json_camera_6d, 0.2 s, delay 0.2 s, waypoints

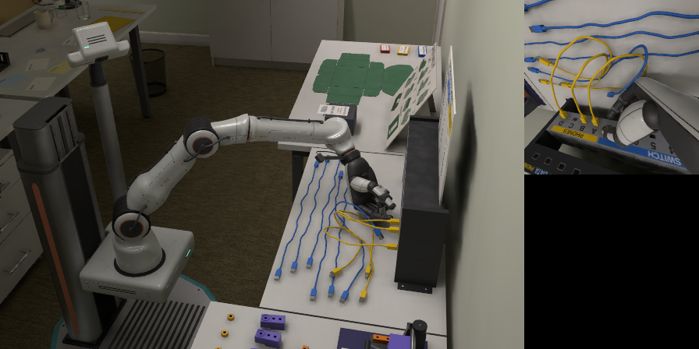R 366 107 1740, 60 45 -67, 3 82 57, 9, tips 21 43 177, 22 87 178, 8 62 105, -14 57 91, -30 56 84. Base. Camera 1144, -3 -83 -55
{"arm": {"position": [0.366, 0.107, 1.740], "rotation": [-0.803, 0.357, -0.477, 0.025, 0.821, 0.571], "gripper": 0.009, "thumb": [0.021, 0.043, 0.177], "index": [0.022, 0.087, 0.178], "middle": [0.008, 0.062, 0.105], "ring": [-0.014, 0.057, 0.091], "little": [-0.030, 0.056, 0.084]}, "base": [0.000, 0.000, 0.000]}

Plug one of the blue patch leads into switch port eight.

{"arm": {"position": [0.353, 0.106, 1.742], "rotation": [-0.807, 0.349, -0.477, 0.027, 0.828, 0.560], "gripper": 0.000, "thumb": [0.022, 0.054, 0.177], "index": [0.023, 0.076, 0.179], "middle": [0.008, 0.062, 0.105], "ring": [-0.014, 0.057, 0.094], "little": [-0.030, 0.056, 0.084]}, "base": [0.000, 0.000, 0.000]}
